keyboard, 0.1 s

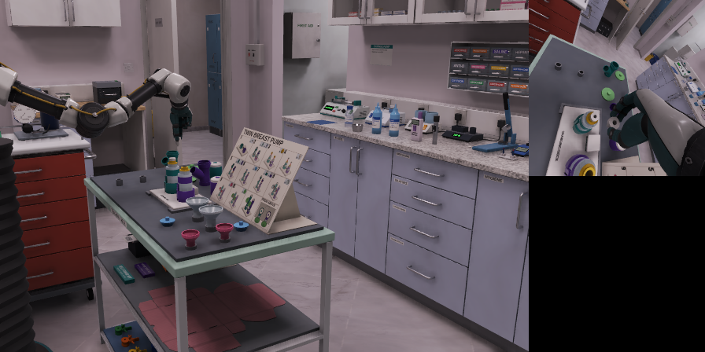R -323 366 1941, -1 100 0, -9 0 100, 17, tips 15 30 124, 24 63 125, 6 62 125, -10 43 56, -22 42 51. Base. Camera 613, 0 26 97, 100 0 0

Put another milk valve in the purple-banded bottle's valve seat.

> a1 x15 B -8 -11 -1.0
